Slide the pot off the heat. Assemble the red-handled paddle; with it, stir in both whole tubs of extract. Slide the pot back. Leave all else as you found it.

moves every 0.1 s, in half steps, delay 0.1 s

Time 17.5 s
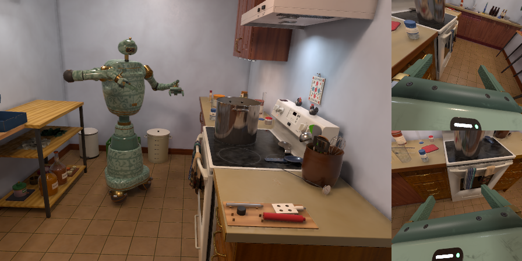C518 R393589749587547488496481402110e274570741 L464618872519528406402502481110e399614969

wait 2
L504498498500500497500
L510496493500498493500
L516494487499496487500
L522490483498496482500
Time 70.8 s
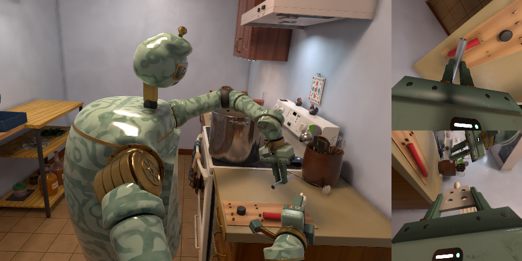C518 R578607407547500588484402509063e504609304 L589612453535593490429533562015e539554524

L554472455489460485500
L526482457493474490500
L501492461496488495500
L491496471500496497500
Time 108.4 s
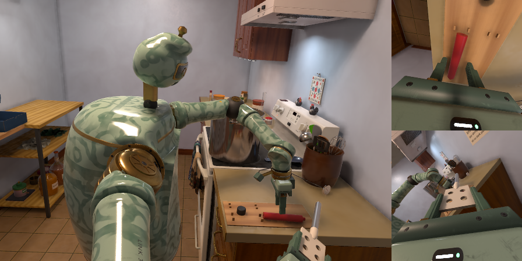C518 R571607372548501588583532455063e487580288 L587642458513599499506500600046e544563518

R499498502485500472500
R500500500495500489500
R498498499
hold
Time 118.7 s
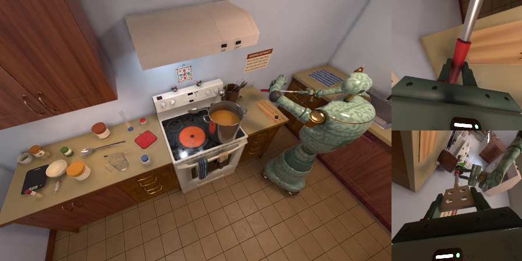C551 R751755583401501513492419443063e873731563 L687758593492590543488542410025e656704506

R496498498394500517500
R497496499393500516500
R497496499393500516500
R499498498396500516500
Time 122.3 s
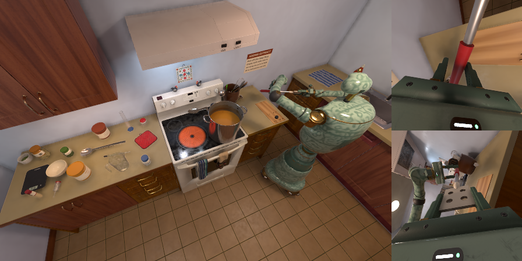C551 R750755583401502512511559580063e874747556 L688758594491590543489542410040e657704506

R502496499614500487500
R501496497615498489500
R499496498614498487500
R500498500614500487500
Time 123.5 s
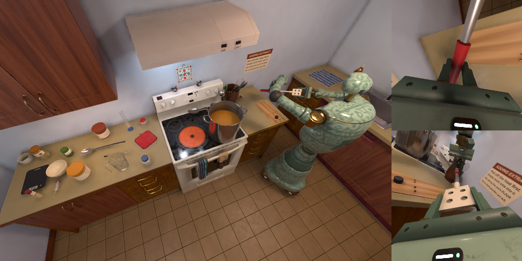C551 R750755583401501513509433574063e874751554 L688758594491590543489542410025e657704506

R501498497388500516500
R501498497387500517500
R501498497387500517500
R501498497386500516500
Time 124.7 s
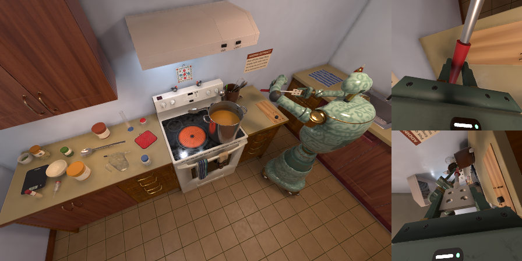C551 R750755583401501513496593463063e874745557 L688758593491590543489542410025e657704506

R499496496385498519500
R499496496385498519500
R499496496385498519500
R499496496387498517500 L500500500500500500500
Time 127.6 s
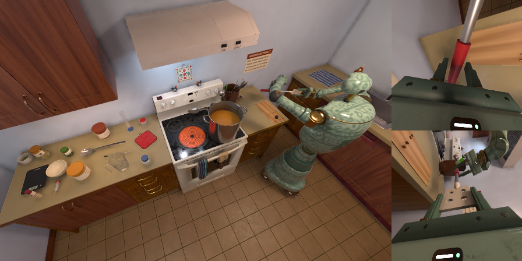C551 R750755583401501512495407464063e872729564 L688758594492590543489542410040e657704506

R499496498615500486500
R501496497617500488500
R501498497617498488500
R501498497614498487500e506520491
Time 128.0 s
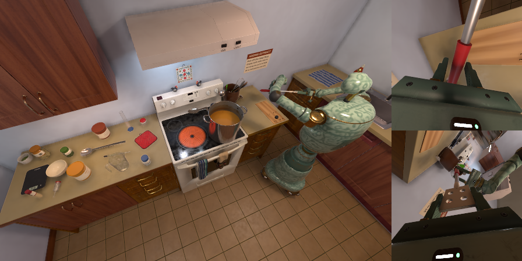C551 R750755583401501512488471405063e873735562 L688758594492590543489542410040e657704506

R502498499614500487500
R502498499617500488500
R502496499615500489500
R500496500617500488500
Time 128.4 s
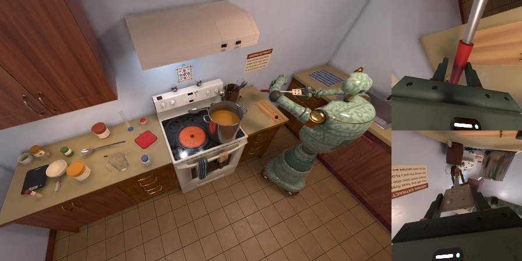C551 R750755583401501512492566425063e874741559 L688758594492590543489542410040e657704506

R499498498614500487500
R499498498614498487500
R500498500614498487500
R500496500615500486500
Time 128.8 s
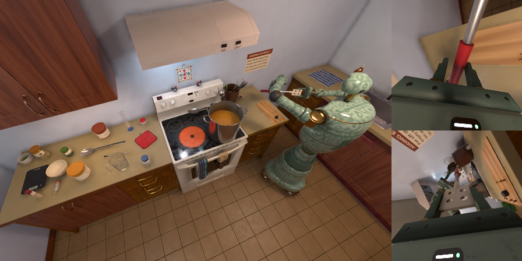C551 R750756583401501512502600504063e874745557 L688758594492590543489542410040e657704506

R502496499615500489500
R501496497612498488500
R499498498615498486500
R500498500615498486500
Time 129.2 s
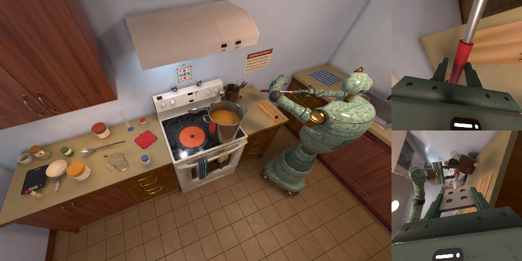C551 R750755583401501512510568573063e874747556 L688758594492590543489542410040e657704506

R500496500614498487500
R501496497615498489500
R501496497612498488500
R500498500615500486500e498514494
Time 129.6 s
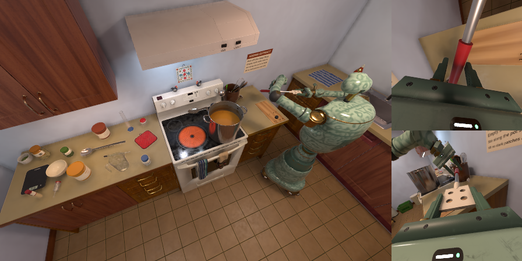C551 R750755583401501512511485598063e874750555 L688758594492590543489542410040e657704506

R499498498617500488500
R499496498588498492500 L500498500500500500460
R499496498539500498500
R499496498508500502500
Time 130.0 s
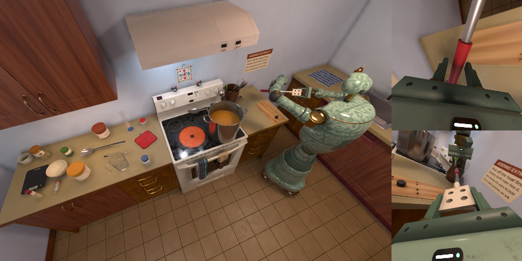C551 R751755583401501512507422562063e874752554 L687758594492590543489542410025e657704506

hold
R499498498473500506500
R499498498426500511500
R499496498396500516500
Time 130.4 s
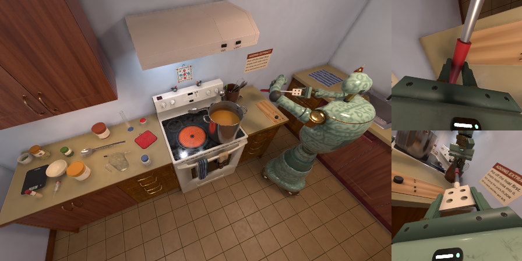C551 R750755583401501513509433574063e874751554 L687758594491590543489542410025e657704506

R499498498387500517500
R501498497384500517500
R501498497384500517500
R499498498385498519500
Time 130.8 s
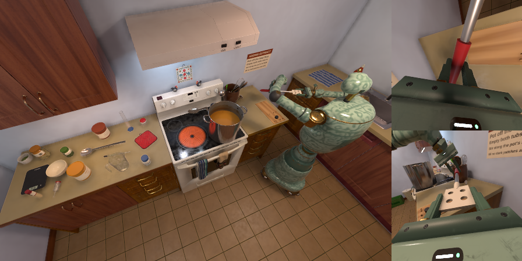C551 R751755583401501513513516598063e874749555 L688758594492590543488542410025e657704506

R498498497387498517500
R499496496388498516500e499482510 L502498499
R499498496385498519500
R499498496387498517500
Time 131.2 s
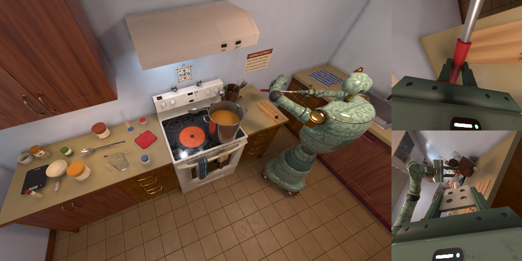C551 R750755583401501513507587549063e874747556 L687758594492590543488542410025e657704506

R499496496385498519500
R499496496385498519500
R498496497387498517500
R498496497385498519500e497466517
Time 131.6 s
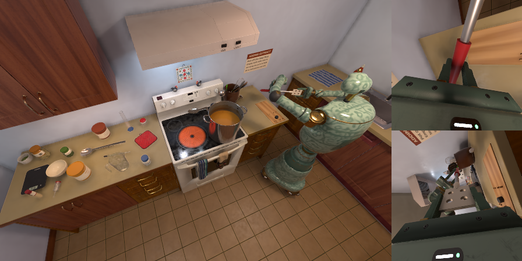C551 R751755583401501514496593463063e874744557 L688758594492590543488542410025e657704506

R499498496385498519500
R499496496387498517500
R498496494385498519500
R497496495388498519500
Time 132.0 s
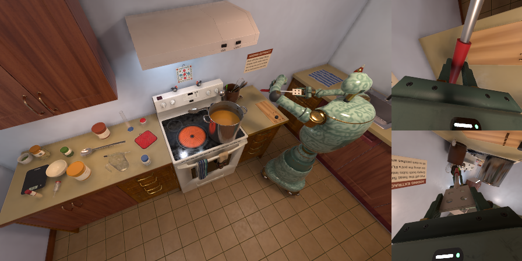C551 R751755583401502513488528405063e874737560 L688758594492590543489542410025e657704506

R497496495388500519500
R499496496386500520500
R499496496388500519500e490470514
R498496497386500520500
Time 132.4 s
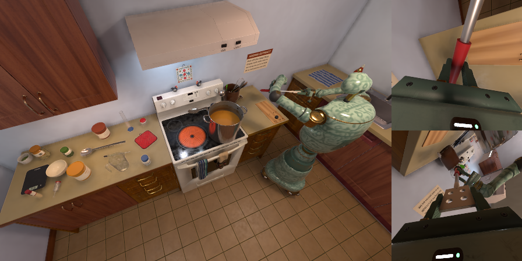C551 R751756583401501513489443419063e872731563 L688758594492590543489542410025e657704506

R498496497385500519500
R499496498385500519500
R501496497386500520500e489478509
R501498497385500519500
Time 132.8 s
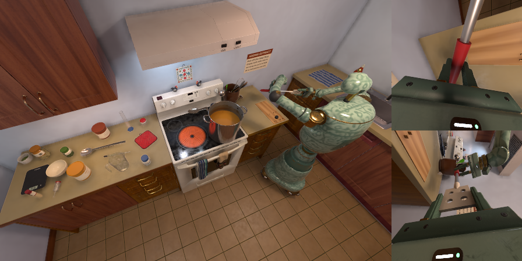C551 R750755583401501513498400493063e871726565 L688758594492590543489542410025e657704506

R499496498385500519500
R499498498412500515500
R501496497453500509500
hold
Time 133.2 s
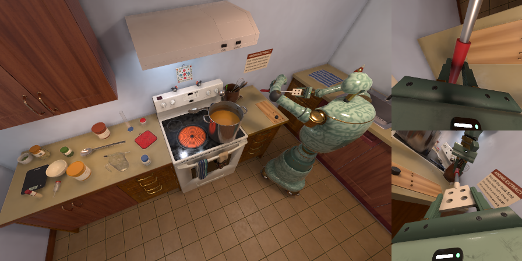C551 R750756583401501512506420560063e870723566 L688758593492591542488540409025e657703507

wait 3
R498498497
hold
R499496496
R499496496 L500498500504498499500
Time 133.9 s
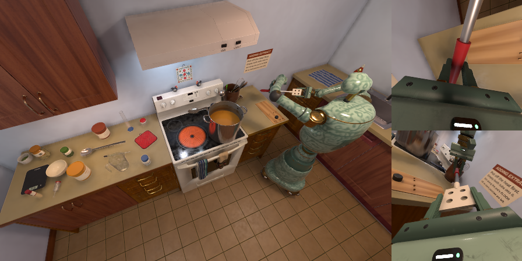C551 R750755583401501512507421561063e870724566 L688758593492591542488540409025e657703507

hold
hold
L500498500504498499521
hold
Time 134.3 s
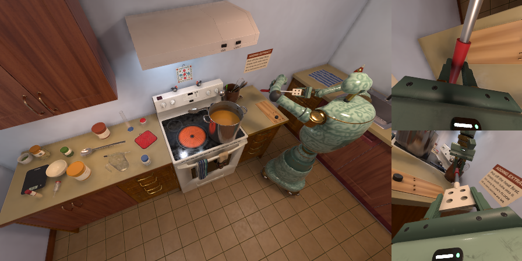C551 R750755583401502512506422562063e870724566 L688758593492590542488541410042e657704506

hold
L500500500
L500498500
L501490494
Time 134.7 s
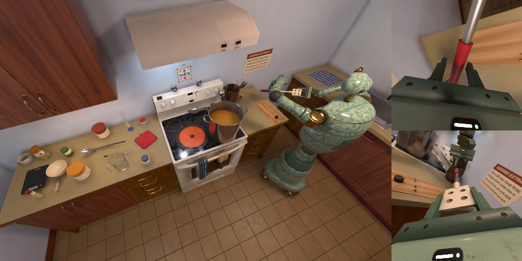C551 R750755583401501512506422563063e870723566 L688758594492590543489542410046e657704506

L502480489
L504462481
R502496499502500503500 L506450472500498500500
R513496501513500501500 L508460461496486498500
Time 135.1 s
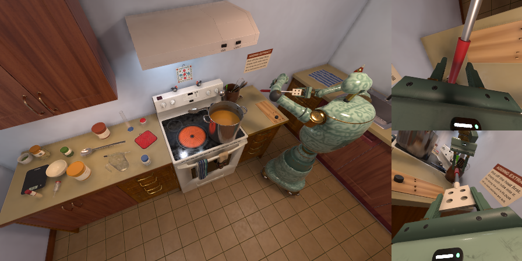C551 R750755583401501512507422562063e870723566 L688751590491590544489543410046e655700503

R528496506529500500500 L511482452492470496500
R549492513552498499500 L514510445488454493500
R571490520574498496500 L516530437486442490500
R585490523587498493500 L516540434486438490500
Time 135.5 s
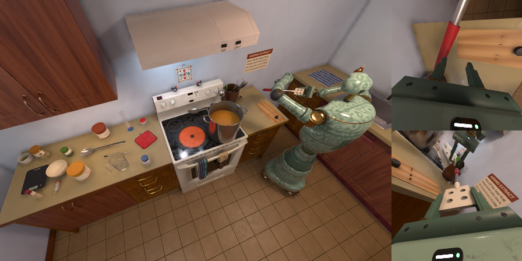C551 R761754586401499510504404528063e877722560 L691752578484593533522536409046e655697502

R588490524591498493500 L516540434486438490500
R589488525594498493500 L517544436488438489500
R589490525595498495500 L518548437488440489503
R589490525595498495500 L518550440489442488500
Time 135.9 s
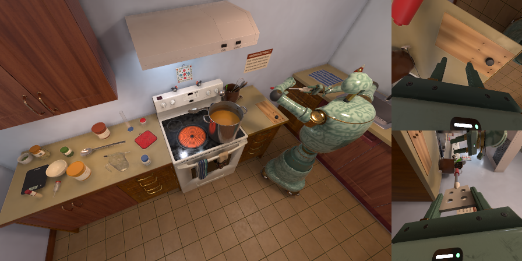C551 R780752591400499506498409459063e888720550 L695762564481597515564524427049e655701503

R591490526595498495500 L519554442493442486503
R589488525594500493500 L518556445495444484500
R584490521593500496500 L517560446496446486500
R559490509594494505500 L518562447498446487500
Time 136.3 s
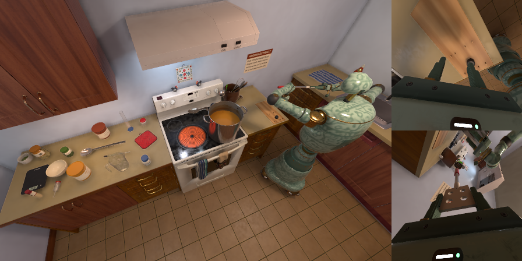C551 R800751597400501504496459409063e894721542 L699775552487599504591513461052e652711501

R533492495597490513500e497500507 L518562447497446485500
R518492488596488515500 L516558451498448487500
R513492484598488517500 L516554456499454488500
R515494483596486518500 L512538468501466490500
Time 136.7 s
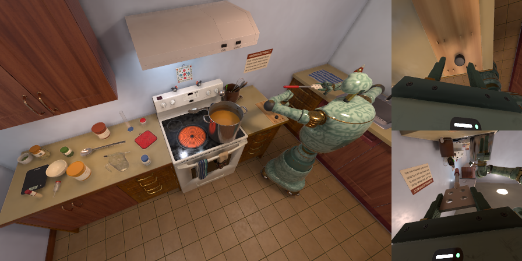C551 R805750595401492490507532405063e893722544 L703788541497600500600503499052e648723496

R515496483593486517500 L507524478500478493500
R515498483593488517500 L503510491
R515498483596488518500 L501502497
R516498485590488517500
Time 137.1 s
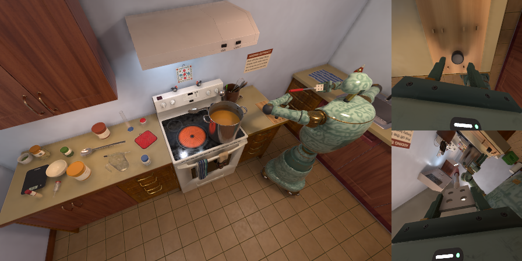C551 R810750590404495471507591460063e891723546 L704791538500600500600500508052e647726494

R513500487582488515500e496494505
R509498489561490512500
R506496494537494509500
R503498498517498508500
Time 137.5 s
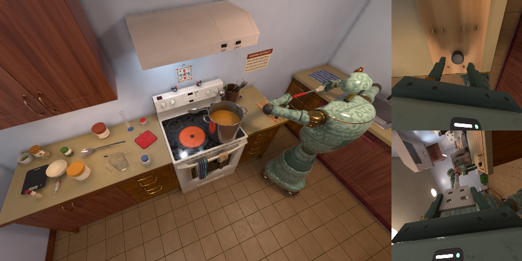C551 R811750589407502464502600500063e890722547 L704791538500600500600500508052e647726494

hold
hold
hold
L502504499
L503512501
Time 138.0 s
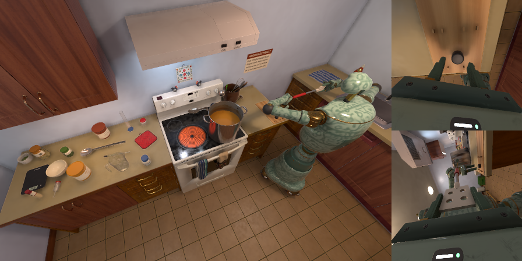C551 R812750589407501464501600500063e890722547 L704791538500600500600500508052e647727494

L501522502
L502530503
R499498498498500504500 L501532502
L500530500
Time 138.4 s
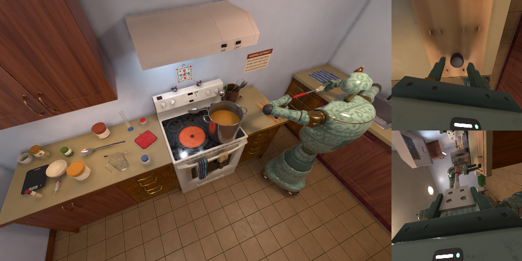C551 R812750589407501464501600500063e890722547 L704797539500600500600500508052e648730495

R501498497499500503500 L500522500
L500512500
hold
hold
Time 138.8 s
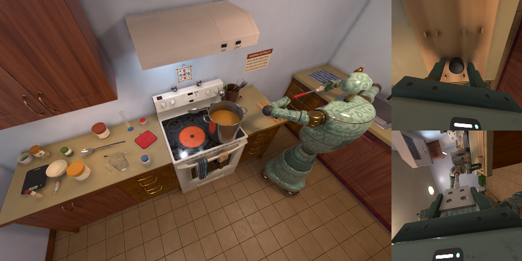C551 R812750589407500464500600500063e890722547 L704801539500600500600500508052e648732495

L501500497500498500460
L501500497500498500460
L499498498500500500460
L500498500
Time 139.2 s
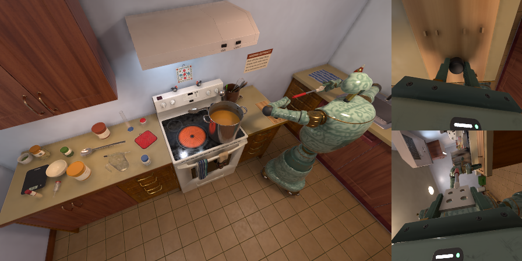C551 R812750589407500464500600500063e890722547 L704801539500600500600500509032e648732494

hold
hold
hold
L499490498
L499478498
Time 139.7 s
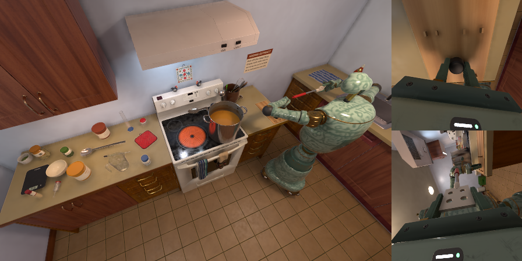C551 R812750589407500464500600500063e890722547 L704800539500600500600500509032e648731494

L500462500
L500450500503504498500
L495450503515512490500
L490456507528520481500
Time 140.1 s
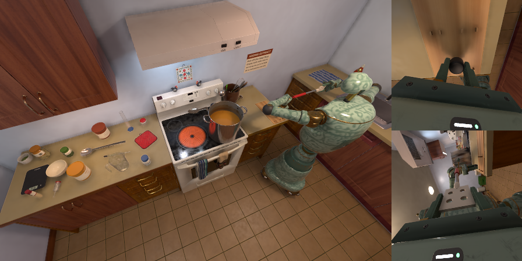C551 R812750589407500464500600500063e890722547 L704791540503600505600496504032e646727491

R499496498 L488460508537526476500
L487462509540528473500
R496498498 L488460511542530472500
R493498497 L488458511543530474500
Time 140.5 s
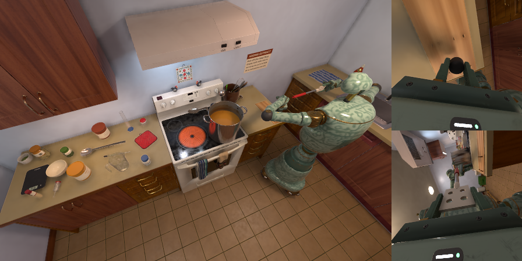C551 R811750589407500464500600500063e890722547 L701782542526591531596480479032e639727470

R488496493 L488458508542528472500
R483496492 L489458505542530472500
R477498491 L487458506542530472500
R471498488 L487456506542530472500
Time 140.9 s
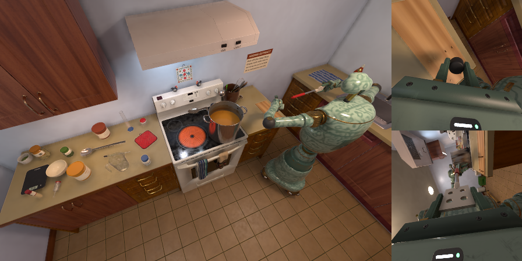C551 R808750587407500464500600500063e890722548 L698773543552571548583473451032e638726452

R467498486 L486456504543528471500
R463498484 L486454504543528471500
R460496483 L487454502543530474500
R458496484 L488454501543530474500
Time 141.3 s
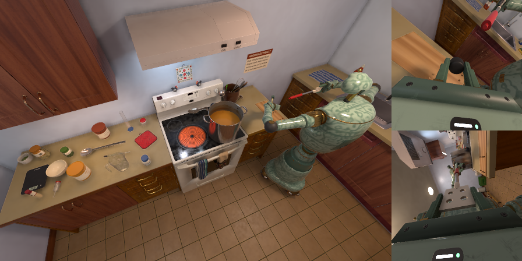C551 R798750584407500464500600500063e889723549 L694762544577538552561480424032e638726445

R461498485 L487452499543530471500
R463498484 L487452499542530472500
R466498484 L492456498538528475500
R470498487 L502464499533526478500
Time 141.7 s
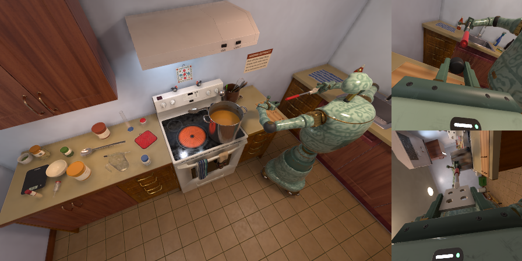C551 R791750581407500464500600500063e887723551 L692753544590510542543493410032e638731450

R477498491 L518478505522516486500
R483498492e492492510 L531488511510506493500
R488496493e496496505 L529496507
R492496496e500502500 L518498505
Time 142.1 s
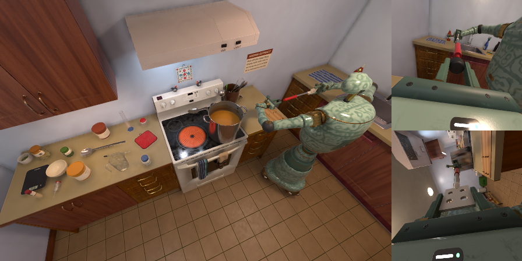C551 R786750579407500464500600500063e886723552 L696750546593500536536500407032e639735455

Re500500500 L508500502
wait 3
L502498499
hold
hold
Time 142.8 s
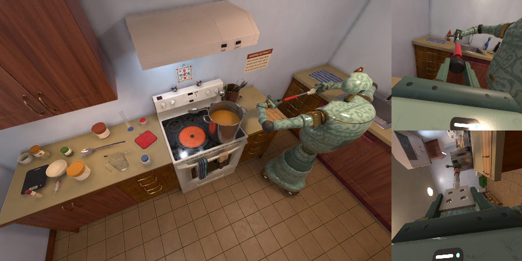C551 R786750579407500464500600500063e886723552 L698750546593500536536500407032e639736455

hold
L502500499
L507500500
L513500501
L516502502
L517502503
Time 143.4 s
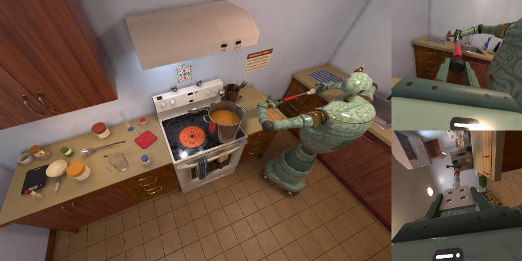C551 R786750579407500464500600500063e886723552 L699750546593500536536500407032e639736456

L517500503
L513500501
L510500501
hold
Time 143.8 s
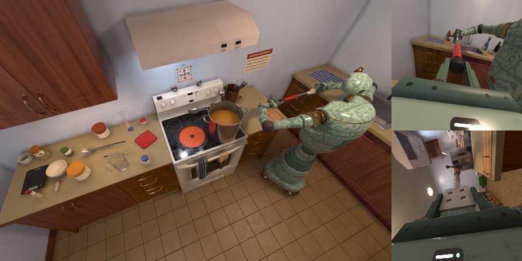C551 R786750579407500464500600500063e886723552 L703751547593500536536500407032e639737457

hold
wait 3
L502500499
L503500501
L508498502
